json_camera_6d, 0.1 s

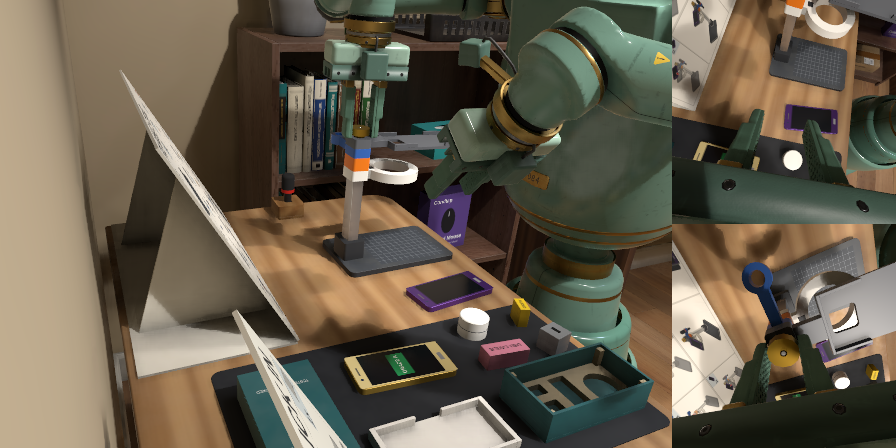R 35 -140 822, -7 91 41, 96 -5 28, 28. L 136 -46 656, -32 44 84, 90 -12 41, 40. Base. Camera 432, 5 -91 -42
{"right": {"position": [0.035, -0.140, 0.822], "rotation": [-0.278, -0.413, 0.868, 0.958, -0.053, 0.281], "gripper": 0.028}, "left": {"position": [0.136, -0.046, 0.656], "rotation": [-0.277, -0.893, 0.355, 0.905, -0.118, 0.409], "gripper": 0.040}, "base": [0.000, 0.000, 0.000]}

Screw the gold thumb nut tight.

{"right": {"position": [0.036, -0.140, 0.822], "rotation": [-0.273, -0.413, 0.869, 0.959, -0.051, 0.277], "gripper": 0.017}, "left": {"position": [0.136, -0.046, 0.656], "rotation": [-0.277, -0.893, 0.356, 0.905, -0.118, 0.410], "gripper": 0.040}, "base": [0.000, 0.000, 0.000]}
